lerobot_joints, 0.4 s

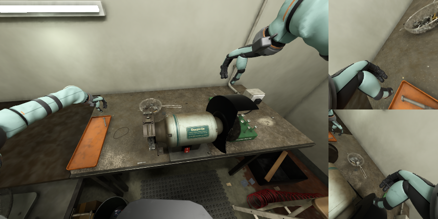R joints 83 72 -38 112 122 -110 77, 455 -205 373, 0 1 -100, 95 30 0, 28, tips 12 19 104, 18 60 105, 3 60 106. L joints 61 68 -65 69 99 -48 17, 605 409 77, 0 -1 -100, -99 17 0, 25, tips 12 -21 104, 18 -58 105, 4 -58 105. Torso joints 324. Base. Head 2 40. Camera 104 2 550, 73 2 -68, 3 -100 0
{"right_j1.pos": 82.9, "right_j2.pos": 72.4, "right_j3.pos": -37.9, "right_j4.pos": 111.7, "right_j5.pos": 121.7, "right_j6.pos": -109.9, "right_j7.pos": 77.0, "right_grip.pos": 35, "right_thumb_x.pos": 12.1, "right_thumb_y.pos": 19.1, "right_thumb_z.pos": 104.5, "right_index_x.pos": 17.7, "right_index_y.pos": 59.8, "right_index_z.pos": 105.1, "right_middle_x.pos": 3.0, "right_middle_y.pos": 60.0, "right_middle_z.pos": 105.8, "left_j1.pos": 61.4, "left_j2.pos": 68.5, "left_j3.pos": -65.3, "left_j4.pos": 69.0, "left_j5.pos": 99.5, "left_j6.pos": -48.3, "left_j7.pos": 17.2, "left_grip.pos": 31, "left_thumb_x.pos": 12.4, "left_thumb_y.pos": -20.6, "left_thumb_z.pos": 104.3, "left_index_x.pos": 17.7, "left_index_y.pos": -57.8, "left_index_z.pos": 105.5, "left_middle_x.pos": 3.7, "left_middle_y.pos": -58.0, "left_middle_z.pos": 105.1, "t1.pos": 323.6, "forward.pos": 0.0, "left.pos": 0.0, "turn_left.pos": 0.0, "pan.pos": 1.7, "tilt.pos": 40.1}

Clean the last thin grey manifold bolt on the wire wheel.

{"right_j1.pos": 82.9, "right_j2.pos": 72.4, "right_j3.pos": -38.0, "right_j4.pos": 111.7, "right_j5.pos": 121.7, "right_j6.pos": -110.0, "right_j7.pos": 77.0, "right_grip.pos": 35, "right_thumb_x.pos": 12.3, "right_thumb_y.pos": 18.5, "right_thumb_z.pos": 104.5, "right_index_x.pos": 17.7, "right_index_y.pos": 59.9, "right_index_z.pos": 105.1, "right_middle_x.pos": 3.0, "right_middle_y.pos": 60.1, "right_middle_z.pos": 105.7, "left_j1.pos": 56.0, "left_j2.pos": 67.3, "left_j3.pos": -55.8, "left_j4.pos": 64.3, "left_j5.pos": 120.5, "left_j6.pos": -58.7, "left_j7.pos": -19.1, "left_grip.pos": 30, "left_thumb_x.pos": 12.6, "left_thumb_y.pos": -21.0, "left_thumb_z.pos": 104.4, "left_index_x.pos": 17.7, "left_index_y.pos": -58.2, "left_index_z.pos": 105.4, "left_middle_x.pos": 3.7, "left_middle_y.pos": -58.0, "left_middle_z.pos": 105.0, "t1.pos": 323.6, "forward.pos": 0.0, "left.pos": 0.0, "turn_left.pos": 0.0, "pan.pos": 1.7, "tilt.pos": 40.1}
